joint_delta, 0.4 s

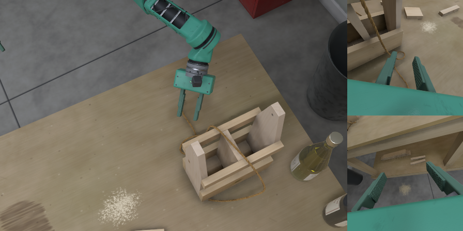R joints 39 -61 47 108 90 -111 134, 309 -233 64, 53 62 -59, 73 -68 -6, 104. L joints 53 -40 49 99 67 -88 148, 391 498 119, 80 0 -60, -5 -100 -7, 40. Torso joints 402. Camera 820 600 1188, -37 -12 -92, -25 97 -3

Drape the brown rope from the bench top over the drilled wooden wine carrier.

R501500500500500499500500 L509484503517504492499500
